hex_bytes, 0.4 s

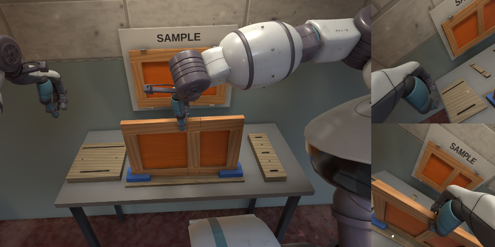R -25 441 613, -1 100 2, -3 -2 100, 15, tips 21 39 153, 30 74 155, 6 75 154. L -421 390 628, 0 100 0, 4 0 -100, 22, tips 21 -37 153, 30 -79 154, 6 -79 154. Base. Camera 705, -1 59 81, 100 3 0

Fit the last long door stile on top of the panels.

80180280A800800800D797FC7238378068A082B7FE86181C800800800800800800D08800800800800800800800800800800800800
